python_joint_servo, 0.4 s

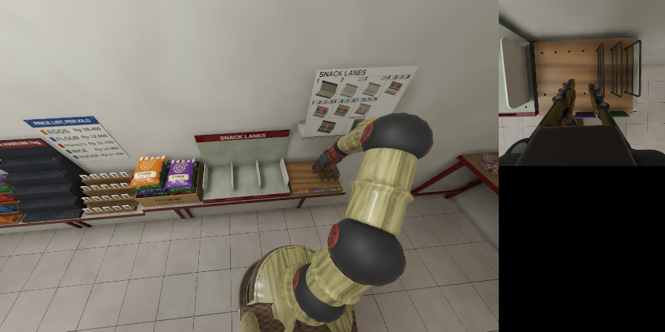R joints 31 17 36 87 18 27 -46, 593 -286 984, 26 1 -97, 0 -100 -1, 29. Torso joints 306. Base. Head -6 53. Camera 52 181 1790, 60 -6 -80, -10 -100 0
arm.servo_j([0.535, 0.304, 0.636, 1.518, 0.319, 0.478, -0.800])
arm.gripper.move(0.029)
torso.move(0.306)
base.move(0.000, 0.000, 0.000)
head.move(-0.099, 0.921)

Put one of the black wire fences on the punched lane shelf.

arm.servo_j([0.604, 0.369, 0.617, 1.442, 0.312, 0.516, -0.859])
